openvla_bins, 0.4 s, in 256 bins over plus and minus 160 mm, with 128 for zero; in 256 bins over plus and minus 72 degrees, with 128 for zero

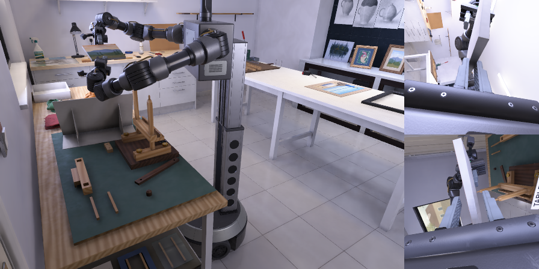R -552 -478 1438, 31 71 -63, -27 71 66, 41. L -496 -381 1356, -5 -69 72, 26 -71 -66, 11. Base. Camera 736, 1 -90 -43

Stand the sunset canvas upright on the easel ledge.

128 127 128 128 128 128 0 128 128 128 128 128 128 1 128 128 128
